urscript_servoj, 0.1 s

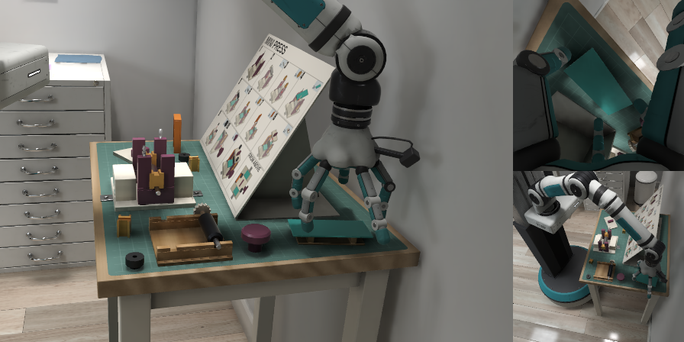R joints 4 56 70 0 54 168, 725 -46 46, 0 0 -100, -99 -14 0, 124, tips 0 -70 147, 113 -37 129, 41 56 147, -41 57 147, -113 -37 129. Torso joints 654. Base. Camera 593 -854 411, -1 94 -35, 100 3 7
servoj([0.0707, 0.9779, 1.2211, 0.0022, 0.9392, 2.9291])
rq_move(56)
set_thumb([0.000, -0.070, 0.147])
set_index([0.113, -0.037, 0.129])
set_middle([0.041, 0.056, 0.147])
set_ring([-0.041, 0.057, 0.147])
set_little([-0.113, -0.037, 0.129])
set_torso([0.654])
set_base([0.000, 0.000, 0.0000])

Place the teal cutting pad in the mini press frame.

servoj([0.0712, 1.0095, 1.2131, 0.0012, 0.9153, 2.9291])
rq_move(55)
set_thumb([0.000, -0.069, 0.147])
set_index([0.112, -0.037, 0.129])
set_ring([-0.041, 0.056, 0.147])
set_base([0.000, 0.000, -0.0001])
